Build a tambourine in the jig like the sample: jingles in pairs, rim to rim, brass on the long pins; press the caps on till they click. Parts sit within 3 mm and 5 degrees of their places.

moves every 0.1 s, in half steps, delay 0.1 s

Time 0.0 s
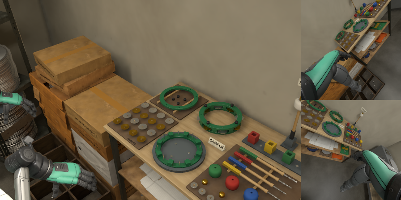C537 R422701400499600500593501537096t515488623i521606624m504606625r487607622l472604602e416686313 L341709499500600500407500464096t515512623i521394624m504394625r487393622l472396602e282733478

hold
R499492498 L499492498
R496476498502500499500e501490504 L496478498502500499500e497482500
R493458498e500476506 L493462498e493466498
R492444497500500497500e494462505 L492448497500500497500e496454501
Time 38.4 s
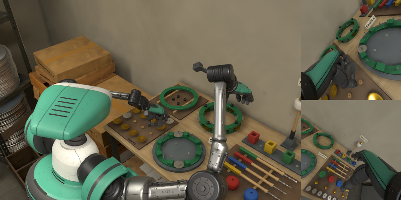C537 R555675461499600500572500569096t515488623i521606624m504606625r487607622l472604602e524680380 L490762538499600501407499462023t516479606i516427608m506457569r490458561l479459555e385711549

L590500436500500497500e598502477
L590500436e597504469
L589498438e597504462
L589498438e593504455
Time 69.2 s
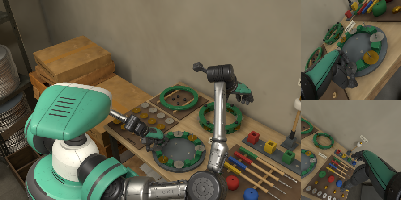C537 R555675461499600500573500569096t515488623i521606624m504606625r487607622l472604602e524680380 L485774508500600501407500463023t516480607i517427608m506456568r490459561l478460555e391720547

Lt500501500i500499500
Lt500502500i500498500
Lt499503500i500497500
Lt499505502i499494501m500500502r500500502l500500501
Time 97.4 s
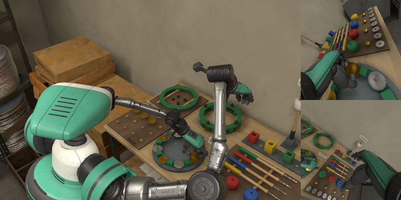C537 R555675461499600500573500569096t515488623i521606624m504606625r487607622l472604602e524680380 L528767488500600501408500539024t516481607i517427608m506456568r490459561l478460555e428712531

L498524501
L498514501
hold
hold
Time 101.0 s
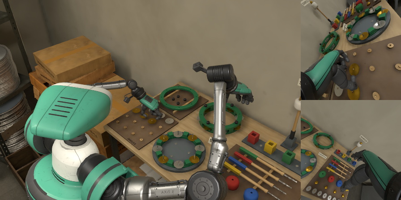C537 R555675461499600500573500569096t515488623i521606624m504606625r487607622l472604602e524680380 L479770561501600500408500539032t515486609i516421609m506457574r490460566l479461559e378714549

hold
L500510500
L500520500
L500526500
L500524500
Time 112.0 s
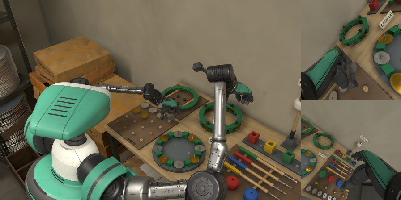C537 R555675461499600500573500569096t515488623i521606624m504606625r487607622l472604602e524680379 L505764555500600501407501462024t516480606i516427607m506456568r490459560l478460555e397708548

L559488405e563496481
L559496405e566500475
L559496405e569498470
L559498405e570500464
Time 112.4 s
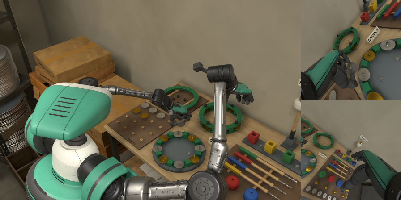C537 R555675461499600500573501569096t515488623i521606624m504606625r487607622l472604602e524680380 L517762536500600501407500462024t516480606i516427607m506456568r490459560l478460555e409706544

L557502404e570502459
L559502405e570502453
L554508409e568506450
L549514419e559510449
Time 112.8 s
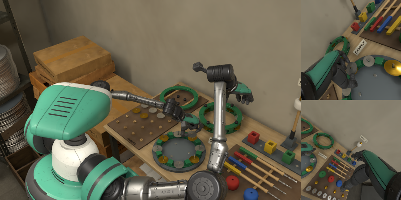C537 R555675461499600500572500569096t515488623i521606624m504606625r487607622l472604602e524680379 L527762519500600501407500462024t516480606i516427607m506456568r490459560l478460555e423706536

L534520442e539510462
L521520466
L507514486
hold
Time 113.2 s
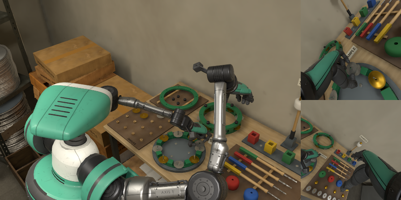C537 R555675461499600500573500569096t515488623i521606624m504606625r487607622l472604602e524680379 L535766506500600501407500462024t516480606i516427607m506456568r490459560l478460555e433708527

L500500500
hold
L500500500
L500502503
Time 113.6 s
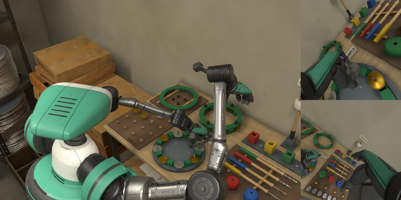C537 R555675461499600500573500569096t515488623i521606624m504606625r487607622l472604602e524680379 L536767505500600501407500462024t516480606i516427607m506456568r490459560l478460555e433709527

L500506506
L500514506
L498520501
L499524498
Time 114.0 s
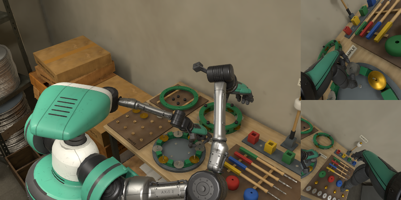C537 R555675461499600500573500569096t515488623i521606624m504606625r487607622l472604602e524680379 L536769506500600501407500462024t516480606i516427607m506456568r490459560l478460555e433710527

L499522498
L500514500
hold
hold
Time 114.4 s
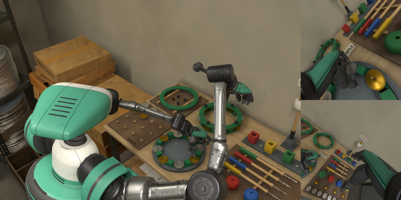C537 R555675461499600500573500569096t515488623i521606624m504606625r487607622l472604602e524680379 L536773506500600501407500462024t516480606i516427607m506456568r490459560l478460555e433712526

hold
Li500502500
Lt499500500i500501500
Lt499501500i500499500
Lt498502501i500498500
Lt500503501i499497500
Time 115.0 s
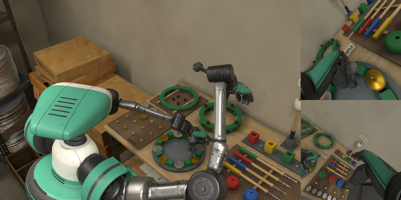C537 R555675461499600500572500569096t515488623i521606624m504606625r487607622l472604602e524680379 L536773506500600501407500462024t516481606i516427608m506456568r490459560l478460555e433712526

Lt500504502i499495501m500500502r500500502l500500502
Lm500500504r500501503l501501502
Lm500500504r500502503l501501503
Lm500500503r500501503l500500502
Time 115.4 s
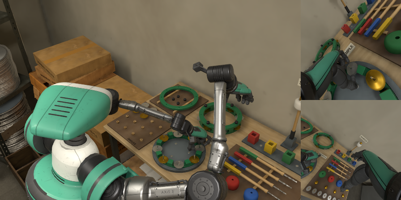C537 R555675461499600500572500569096t515488623i521606624m504606625r487607622l472604602e524680379 L536773506500600501407500462030t515484608i516423608m506456570r490459561l478461556e433712526

Lm500500502l500500502
L500490500
L500474500r500500501
L489456509l500500501
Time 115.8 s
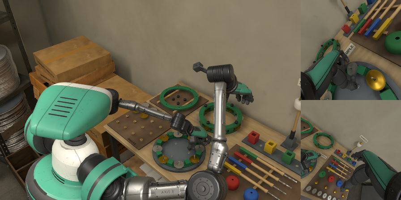C537 R555675461499600500572500569096t515488623i521606624m504606625r487607622l472604602e524680379 L536772506500600501407500462031t515485608i516421609m506457574r490460565l479461559e433712526

L471446527e470470533
L451452550e449470548
L434472567e435482556
L424490575e420492557
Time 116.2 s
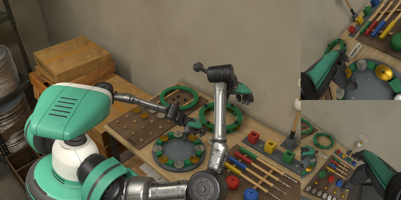C537 R555675461499600500572500569096t515488623i521606624m504606625r487607622l472604602e524680379 L529762513500600501407501462031t515485608i516421609m506457574r490460566l478461560e427707532

L423498576e413496553
L423498576e414498544
L423498576e413498537
L422500575e414498531
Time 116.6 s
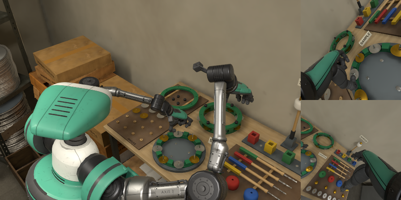C537 R555675461499600500572500569096t515488623i521606624m504606625r487607622l472604602e524680379 L513762529500600501407501462031t515485608i516421609m506457574r490460566l478461560e410706543

L422500575e416498524
L423500576e416498519
L423500576e417498513
L422500575e417498508
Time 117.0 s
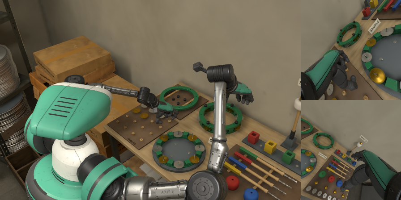C537 R555675461499600500572500569096t515488623i521606624m504606625r487607622l472604602e524680379 L497762545500600501407501462031t515485608i516421609m506457574r490460566l478461560e392705549

L423500576e420498502
L423500576e425498498
L420506576e430502494
L425514572e435504492
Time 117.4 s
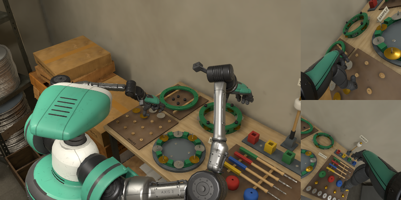C537 R555675461499600500573500569096t515488623i521606624m504606625r487607622l472604602e524680379 L481762560500600500407501462031t515485608i516421609m506457574r490460566l478461560e375705550

L434526567
L449536551
L471536527501500502500
L488528510
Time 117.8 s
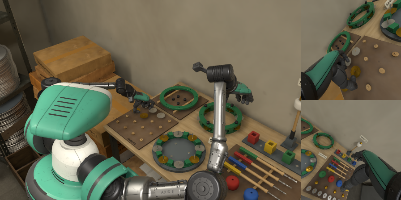C537 R555675461499600500573500569096t515488623i521606624m504606625r487607622l472604602e524680380 L469768573500600500407500462031t515485608i516421609m506457574r490460566l478461560e364706548

L497514503
hold
hold
L500510497
L502520496
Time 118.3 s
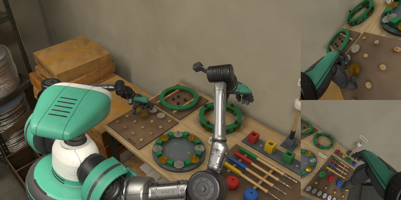C537 R555675461499600500573500569096t515488623i521606624m504606625r487607622l472604602e524680380 L468771573500600501407500462031t515485608i516421609m506457574r490460566l478461560e363707548

L500528497
L502524499
L502516499
hold
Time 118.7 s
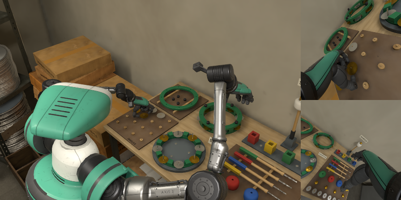C537 R555675461499600500572500569096t515488623i521606624m504606625r487607622l472604602e524680380 L468775573500600501407500462031t515485608i516421609m506457574r490460566l478461560e364709548

hold
hold
L498498501t501495498i501505499
Lt502491498
Lt501493498
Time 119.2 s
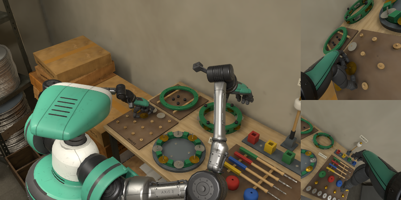C537 R555675461499600500572500569096t515488623i521606624m504606625r487607622l472604602e524680380 L468776573500600501407500462030t516484608i516422608m506457574r490460566l478461560e364709548

L498500501i500505500
Lt499502499i500502499
Lt499501500i500502499m500500498r500499498l501499498
Lm500500497r500500497
